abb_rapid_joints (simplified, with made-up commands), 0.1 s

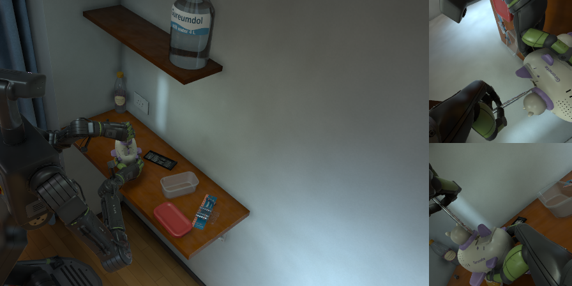R joints 20 30 -59 117 -32 -43 149, 463 20 81, 44 88 -20, 89 -45 -1, 73, tips 15 3 125, 21 93 125, 4 90 125, -12 85 121, -28 104 102. L joints 39 13 -50 133 -9 -85 -47, 484 31 240, 92 34 -19, -32 94 11, 0, tips 18 -39 105, 19 -55 107, 7 -46 61, -10 -44 54, -23 -42 50. Torso joints 400. Base. Camera -292 -1062 1271, 61 49 -62, 71 -70 14
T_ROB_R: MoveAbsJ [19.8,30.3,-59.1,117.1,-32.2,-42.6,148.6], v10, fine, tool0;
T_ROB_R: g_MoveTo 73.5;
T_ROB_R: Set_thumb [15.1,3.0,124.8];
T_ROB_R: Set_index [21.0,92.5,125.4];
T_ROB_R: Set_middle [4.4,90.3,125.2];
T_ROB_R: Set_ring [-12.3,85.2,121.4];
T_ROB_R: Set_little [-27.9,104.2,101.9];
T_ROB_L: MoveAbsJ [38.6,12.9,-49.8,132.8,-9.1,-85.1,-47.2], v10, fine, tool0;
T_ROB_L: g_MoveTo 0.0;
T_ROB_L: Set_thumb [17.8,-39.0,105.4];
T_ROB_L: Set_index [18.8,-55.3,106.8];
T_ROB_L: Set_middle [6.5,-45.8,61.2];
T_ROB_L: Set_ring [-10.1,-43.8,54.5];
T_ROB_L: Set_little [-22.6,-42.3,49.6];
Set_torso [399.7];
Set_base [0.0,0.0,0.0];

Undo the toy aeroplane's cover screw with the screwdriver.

T_ROB_R: MoveAbsJ [19.7,30.3,-59.0,117.1,-32.5,-42.4,148.7], v10, fine, tool0;
T_ROB_R: g_MoveTo 58.4;
T_ROB_R: Set_thumb [18.7,56.9,111.8];
T_ROB_R: Set_index [19.8,55.6,121.3];
T_ROB_R: Set_middle [4.7,70.8,122.0];
T_ROB_R: Set_ring [-12.3,85.0,121.4];
T_ROB_R: Set_little [-28.1,104.8,101.3];
T_ROB_L: MoveAbsJ [38.6,26.2,-43.0,134.6,17.2,-65.6,-53.7], v600, fine, tool0;
T_ROB_L: g_MoveTo 0.5;
T_ROB_L: Set_thumb [20.8,-56.0,97.4];
T_ROB_L: Set_index [24.8,-33.3,86.8];
T_ROB_L: Set_middle [6.5,-45.6,60.9];
T_ROB_L: Set_ring [-10.2,-44.1,53.2];
T_ROB_L: Set_little [-22.3,-42.5,49.4];
Set_base [0.1,0.0,0.0];
